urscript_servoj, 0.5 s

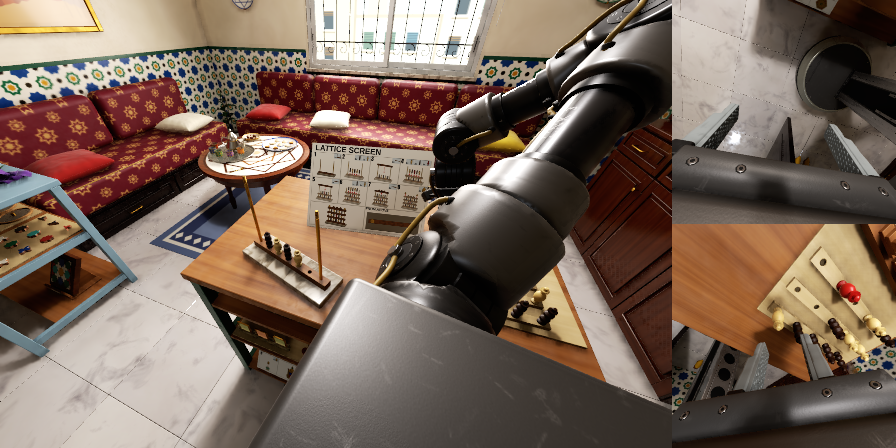R joints 36 135 -73 133 -62 19 -60, 34 -569 935, -27 14 -95, -45 -89 0, 42. L joints 140 8 -123 129 -41 25 130, 376 87 1009, 0 0 -100, -98 -22 0, 110. Torso joints 667. Base. Head -62 40. Camera 91 -75 1373, 36 -68 -64, -88 -47 0
servoj([0.6211, 2.3606, -1.2824, 2.3169, -1.0866, 0.3289, -1.0518]) # right
rq_move(158) # right
servoj([2.4440, 0.1378, -2.1432, 2.2497, -0.7204, 0.4393, 2.2735]) # left
rq_move(0) # left
set_torso([0.667])
set_base([0.000, 0.000, 0.0000])
set_head([-1.0769, 0.6964])

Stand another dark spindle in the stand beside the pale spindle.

servoj([0.7692, 2.4510, -1.7282, 2.2627, -0.9966, 0.1407, -1.3746]) # right
servoj([2.4442, 0.1369, -2.1430, 2.2498, -0.7208, 0.4388, 2.2742]) # left
set_base([0.000, 0.000, 0.0004])
set_head([-1.0757, 0.6967])
